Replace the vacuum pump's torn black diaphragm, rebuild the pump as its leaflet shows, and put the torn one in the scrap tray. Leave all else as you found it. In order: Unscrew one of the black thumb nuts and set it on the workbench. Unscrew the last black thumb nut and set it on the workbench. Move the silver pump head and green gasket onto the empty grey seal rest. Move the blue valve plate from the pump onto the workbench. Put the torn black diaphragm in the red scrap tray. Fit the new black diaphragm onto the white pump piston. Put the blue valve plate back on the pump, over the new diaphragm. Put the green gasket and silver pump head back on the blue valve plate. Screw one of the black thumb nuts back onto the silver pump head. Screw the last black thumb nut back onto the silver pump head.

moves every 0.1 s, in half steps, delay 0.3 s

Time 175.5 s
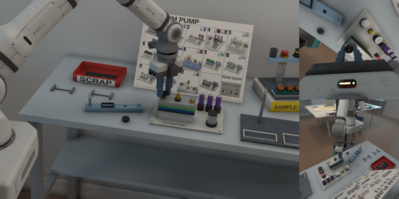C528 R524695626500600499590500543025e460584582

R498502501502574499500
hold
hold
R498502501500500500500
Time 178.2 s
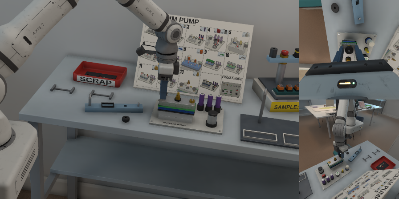C528 R523696626500600500482500598035e460584581

R500500500498386501500
R498500501498386501500
R500500500500386500500
R500498500499386498500
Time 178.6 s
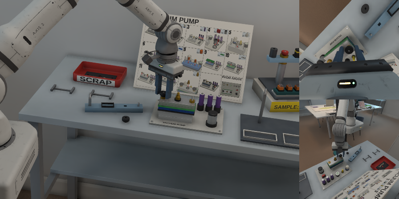C528 R523696626500600500415500552035e460584582

R500500500499384498500
R500500500500384500500
R499500498500386500500
R502500499499386498500
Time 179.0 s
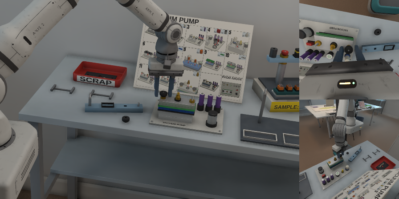C528 R523696626500600500404500472035e460584582

R500498500499386498500
R500500500497386499500
R500500500498386501500
R500500500500392500484
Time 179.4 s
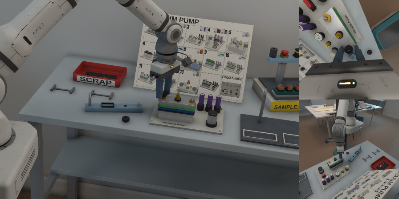C528 R523696626500600500456500410035e460584582

R500500500500430500500
hold
hold
hold
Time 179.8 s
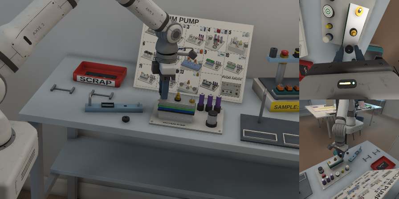C528 R523696626500600500525500403027e460584582

hold
R500498500500546500490
R500498500500592500500
R500498500502614499500
R499498498502616499500
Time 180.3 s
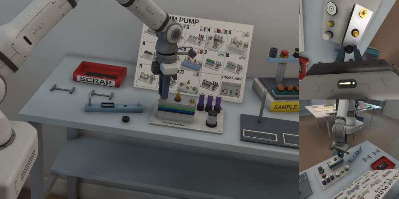C528 R523696626500600500515500401026e460584582

R499498498502616499500
R499498498502616499500
R499498498503616501500
R499498498502614499500
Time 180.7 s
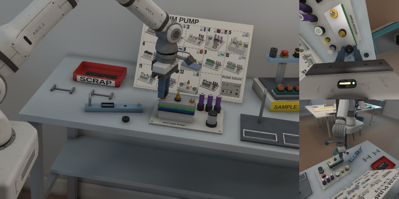C528 R523696626500600499437500422026e460584582

R498498496502614499500
R498498496502616499500
R497498497502616499500
R497498497500616500500
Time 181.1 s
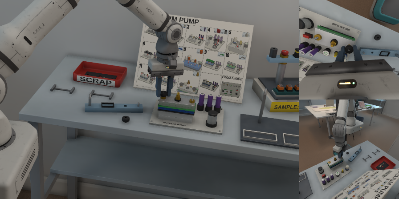C528 R523696626500600500400500494026e460584582

R497498497501616502500
R497498497501610502500
R495498498501584502500
R495498498501556502500
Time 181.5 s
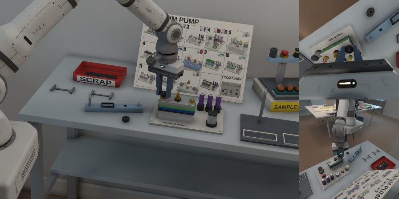C528 R524696626501600500429500571026e460584582

R495498498503542501500
R495498498503538501500
R495498498501538502500
R495498498501538502500
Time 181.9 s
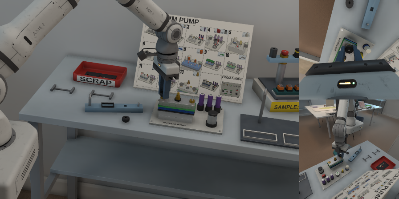C528 R524696626501600500471501596026e460584582

R496498500501538502500
R496498500503538501500
R496498500503538501500
R496498500503538501500
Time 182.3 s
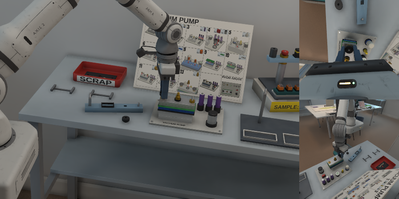C528 R524696626501600499495501600026e460584582

R496498500503538501500
R496498500503538501500
R496498500503538501500
R496498500503536501500
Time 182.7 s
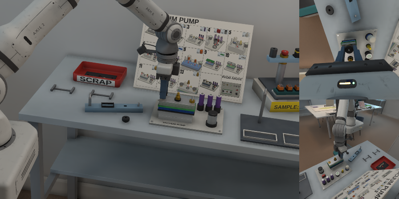C528 R524696626501600499526500597026e460584582

R496498500503536501500
R496498500503538501500
R496498500503538501500
R496498500503538501500
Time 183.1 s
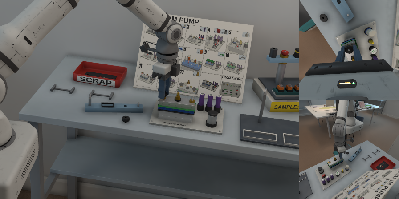C528 R524696626500600499551500586026e460584582

R496498500502538499500
R496498500500538500500
R496498502500538500500
R496498502502540499500
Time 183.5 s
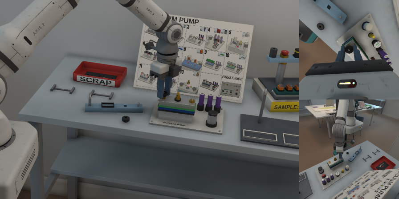C528 R524696626500600500573500569026e460584582

R496498502502540499500
R496498502502538499500
R496498502502538499500
R496498502502538499500
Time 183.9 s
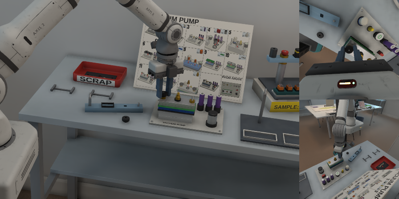C528 R524696626500600499589500546026e460584582

R496498502502538499500
R496498502502538499500
R496498502502530499500
R496498502502520499500
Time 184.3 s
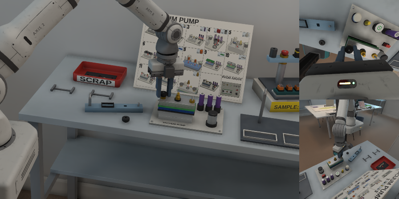C528 R523696626500600499598500520026e460584582

R496498502502514499500
R496498502500514500500
R496498502500514500500
R496498502503514501500
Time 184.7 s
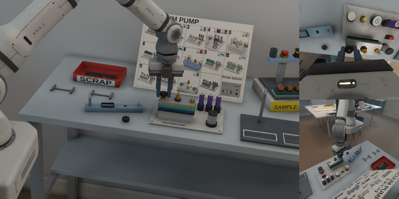C528 R523696626500600500600500504026e460584582

R496498502503514501500
R498498501500514500500
R500500500500498500500
hold
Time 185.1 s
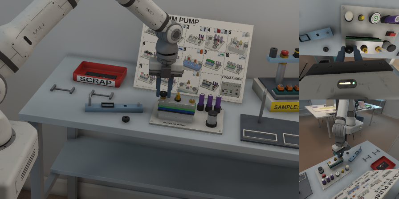C528 R523696626500600500600500495026e460584582

hold
hold
hold
R500500500500498500514
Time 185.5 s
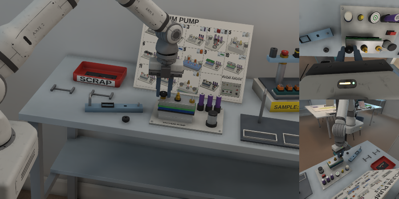C528 R523696626500600500600500495025e460584582

hold
hold
hold
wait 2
R497474499
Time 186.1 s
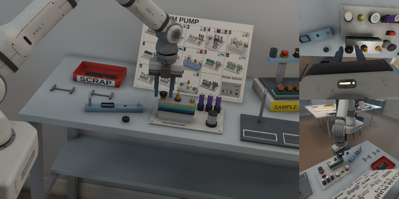C528 R523696626500600500600500496039e460584582

R492452497500494500503
R482454494500462500500
R475476493500428500500
R468492492498404501500
R465496489497394499500
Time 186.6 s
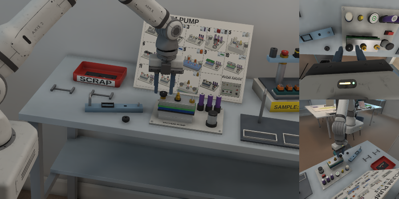C528 R522690626500600500600500501039e457580580

R462498488499390498500
R460500488500390500500
R461500490498390501500
R461500490498390501500
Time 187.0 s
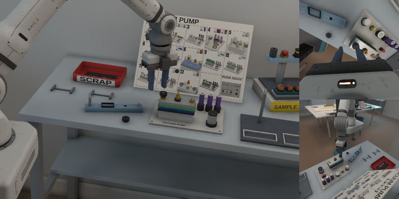C528 R516688624501600500576500565042e453575578

R460500488498388501500
R462500488498388501500
R462498488500390500500
R461500490500390500500
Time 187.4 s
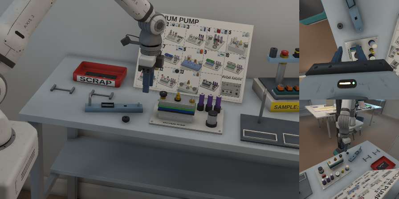C528 R507688621500600500506500600042e448571576

R465502489499390498500
R468506492497392499500
R470516491498404501500
R473532492498422501500
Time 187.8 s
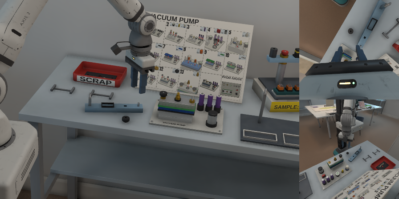C528 R499688619500600500432500573042e444568574

R480558493500454500500
R490578498
R497574499
R498554501
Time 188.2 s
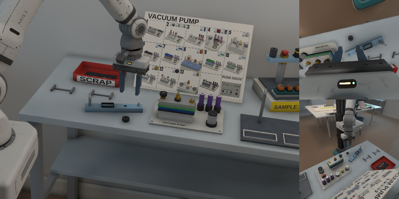C528 R494693617500600500402500519042e444568576

R498526501
hold
hold
hold
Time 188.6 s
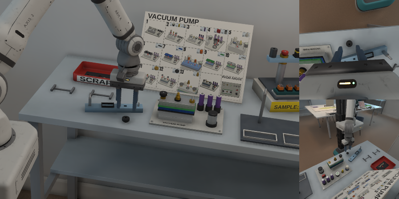C528 R493706617500600500401500516042e449574580

hold
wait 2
R500522500
R500544500
R501554502
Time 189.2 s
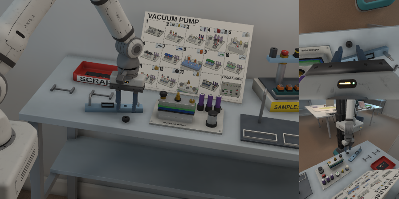C528 R493707617500600500401500516042e449574580

R501546502
R500528500
hold
hold
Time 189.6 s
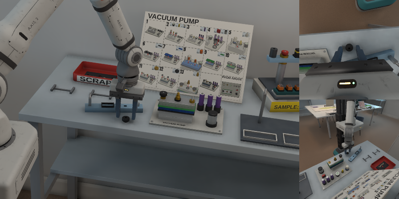C528 R493716617500600500401500516042e453579584

R500500500500500500476
hold
hold
hold
hold
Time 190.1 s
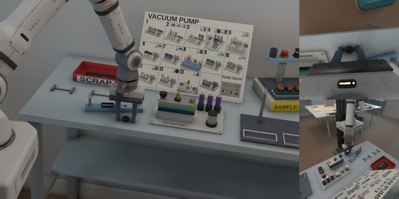C528 R493718617500600500401500516037e454580585

hold
R500498500500500500492
hold
hold
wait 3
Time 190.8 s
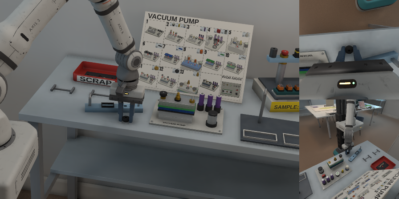C528 R493717617500600500401500516024e454580584

R500476500
R499448498
R499418498
R502402499
R515398500498498501500
R531406502498488501500
